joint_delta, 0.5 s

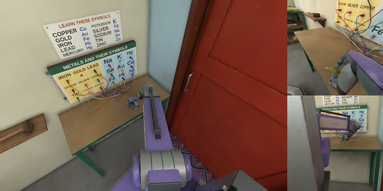R joints 42 75 55 38 -83 -59, 483 -216 53, -27 38 -89, 93 35 -13, 0, tips 18 37 104, 20 58 104, 7 33 72, -8 29 66, -17 31 58. Torso joints 656. Base. Camera 12 115 855, 48 -46 -74, -69 -72 0

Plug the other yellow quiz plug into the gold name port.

R479524495478498695501t501508495i501491494m500500499r500500497l500500501 B500500500
